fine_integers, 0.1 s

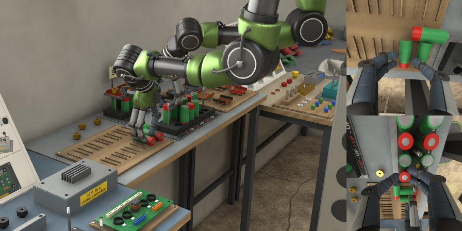R 445 -55 935, -1 0 -100, -100 6 1, 17, tips 0 -18 145, 12 15 146, -12 16 147. L 443 89 892, 1 0 -100, -17 -99 0, 30, tips 0 24 146, 12 -23 146, -12 -23 146. Base. Camera -150 1258 1463, 37 -85 -37, -91 -41 2
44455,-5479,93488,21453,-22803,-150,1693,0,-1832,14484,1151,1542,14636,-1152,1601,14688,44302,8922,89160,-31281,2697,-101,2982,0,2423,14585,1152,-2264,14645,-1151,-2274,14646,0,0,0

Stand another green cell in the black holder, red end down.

44467,-5412,92932,21450,-22810,-150,207,0,-664,14096,1152,677,14357,-1152,529,14308,44314,8989,88517,-31284,2692,-108,2998,0,2417,14590,1152,-2258,14638,-1151,-2269,14639,6,-2,-1
